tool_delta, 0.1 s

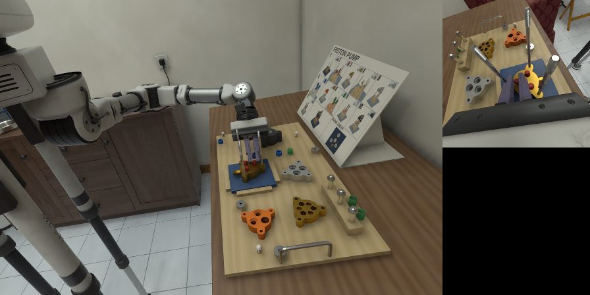R 26 424 609, 0 61 -79, -100 0 1, 11. Base. Camera 504, -9 52 85, 99 17 0

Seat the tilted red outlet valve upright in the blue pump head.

R496500503500500500497
